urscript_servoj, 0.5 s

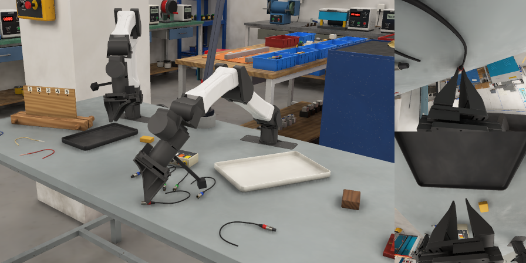R joints 29 1 111 57 86 -62, 338 -179 86, 13 15 -98, -99 0 -13, 24. L joints 6 60 46 38 69 -52, 677 203 15, 51 -41 -75, 82 49 29, 9. Camera 1588 839 564, -83 -45 -31, -48 88 1
servoj([0.4977, 0.0248, 1.9320, 0.9978, 1.4976, -1.0808]) # right
rq_move(174) # right
servoj([0.1116, 1.0418, 0.8055, 0.6577, 1.2116, -0.9008]) # left
rq_move(226) # left

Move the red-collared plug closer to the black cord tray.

servoj([0.1890, 0.9920, 0.7513, 0.8059, 1.2257, -0.8913]) # left
rq_move(255) # left
